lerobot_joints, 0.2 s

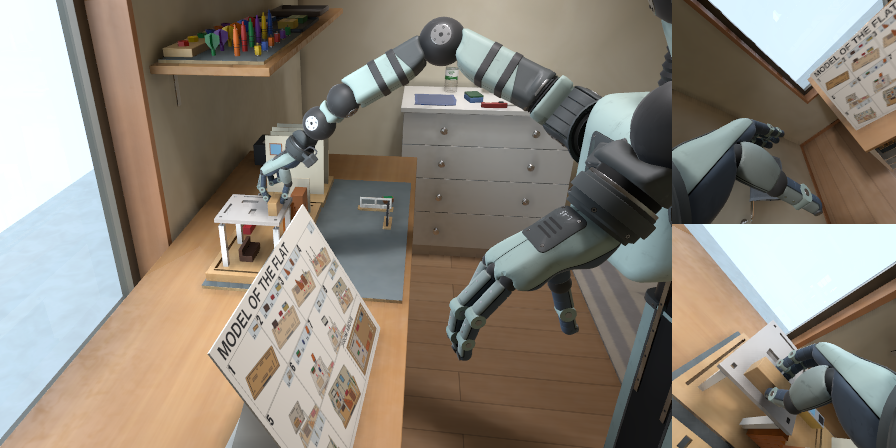R joints 125 33 10 74 16 -8 -24, 636 -422 942, 2 0 -100, 96 -27 2, 14, tips 13 26 104, 21 53 105, 5 53 105, -8 37 47. L joints 157 -15 -66 114 -64 -20 -7, 434 357 1160, 0 0 -100, -100 0 0, 81, tips 13 10 103, 18 -89 104, 3 -89 105, -11 -90 102. Torso joints 726. Base. Camera 624 717 1458, -10 -88 -46, -99 11 -1
{"right_j1.pos": 125.5, "right_j2.pos": 33.1, "right_j3.pos": 9.5, "right_j4.pos": 74.4, "right_j5.pos": 16.4, "right_j6.pos": -8.2, "right_j7.pos": -24.1, "right_grip.pos": 18, "right_thumb_x.pos": 13.2, "right_thumb_y.pos": 26.1, "right_thumb_z.pos": 104.4, "right_index_x.pos": 21.4, "right_index_y.pos": 52.7, "right_index_z.pos": 105.1, "right_middle_x.pos": 4.9, "right_middle_y.pos": 53.2, "right_middle_z.pos": 104.7, "right_ring_x.pos": -8.3, "right_ring_y.pos": 36.7, "right_ring_z.pos": 46.5, "left_j1.pos": 156.5, "left_j2.pos": -15.1, "left_j3.pos": -66.0, "left_j4.pos": 114.0, "left_j5.pos": -64.2, "left_j6.pos": -19.7, "left_j7.pos": -7.4, "left_grip.pos": 100, "left_thumb_x.pos": 12.6, "left_thumb_y.pos": 10.3, "left_thumb_z.pos": 103.3, "left_index_x.pos": 17.7, "left_index_y.pos": -89.0, "left_index_z.pos": 104.3, "left_middle_x.pos": 3.3, "left_middle_y.pos": -89.5, "left_middle_z.pos": 105.3, "left_ring_x.pos": -10.5, "left_ring_y.pos": -90.1, "left_ring_z.pos": 102.1, "t1.pos": 726.4, "forward.pos": 0.0, "left.pos": 0.0, "turn_left.pos": 0.0}

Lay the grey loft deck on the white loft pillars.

{"right_j1.pos": 124.9, "right_j2.pos": 33.0, "right_j3.pos": 9.7, "right_j4.pos": 74.4, "right_j5.pos": 16.6, "right_j6.pos": -7.7, "right_j7.pos": -23.6, "right_grip.pos": 1, "right_thumb_x.pos": 15.8, "right_thumb_y.pos": 50.4, "right_thumb_z.pos": 94.0, "right_index_x.pos": 18.8, "right_index_y.pos": 40.3, "right_index_z.pos": 100.4, "right_middle_x.pos": 4.4, "right_middle_y.pos": 42.1, "right_middle_z.pos": 99.7, "right_ring_x.pos": -8.3, "right_ring_y.pos": 36.7, "right_ring_z.pos": 46.5, "left_j1.pos": 156.5, "left_j2.pos": -15.1, "left_j3.pos": -66.0, "left_j4.pos": 114.0, "left_j5.pos": -64.2, "left_j6.pos": -19.7, "left_j7.pos": -7.4, "left_grip.pos": 100, "left_thumb_x.pos": 12.6, "left_thumb_y.pos": 10.3, "left_thumb_z.pos": 103.3, "left_index_x.pos": 17.7, "left_index_y.pos": -89.0, "left_index_z.pos": 104.3, "left_middle_x.pos": 3.3, "left_middle_y.pos": -89.5, "left_middle_z.pos": 105.3, "left_ring_x.pos": -10.5, "left_ring_y.pos": -90.1, "left_ring_z.pos": 102.1, "t1.pos": 726.4, "forward.pos": 0.0, "left.pos": 0.0, "turn_left.pos": 0.0}
